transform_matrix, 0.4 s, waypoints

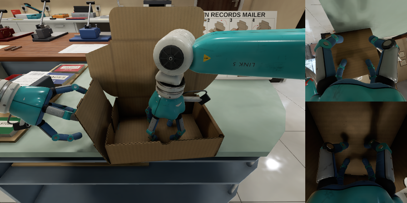R 440 -18 758, 5 7 -100, -77 63 1, 51, tips 0 -32 123, 33 0 123, 0 32 123, -33 0 123. L 420 173 820, 29 -76 -57, 70 58 -42, 79, tips 0 46 123, 46 0 123, 0 -46 123, -47 0 123. Base. Head 1 35. Camera 163 2 1049, 81 2 -58, 3 -100 0
right matrix: -0.633 -0.772 0.046 0.440 -0.769 0.635 0.074 -0.018 -0.086 0.012 -0.996 0.758; gripper: 0.051; thumb: 0.000 -0.032 0.123; index: 0.033 0.000 0.123; middle: 0.000 0.032 0.123; ring: -0.033 0.000 0.123
left matrix: -0.654 0.698 0.293 0.420 0.279 0.582 -0.764 0.173 -0.704 -0.418 -0.575 0.820; gripper: 0.079; thumb: 0.000 0.046 0.123; index: 0.046 0.000 0.123; middle: 0.000 -0.046 0.123; ring: -0.047 0.000 0.123
base: 0.000 0.000 0.000
head: 0.025 0.619

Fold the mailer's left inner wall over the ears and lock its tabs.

right matrix: -0.635 -0.771 0.051 0.439 -0.766 0.637 0.087 -0.018 -0.100 0.016 -0.995 0.748; index: 0.042 0.000 0.126; ring: -0.032 0.000 0.123
left matrix: -0.640 0.703 0.311 0.430 0.264 0.581 -0.770 0.123 -0.722 -0.411 -0.557 0.823; gripper: 0.080; index: 0.047 0.000 0.123; middle: 0.000 -0.047 0.123
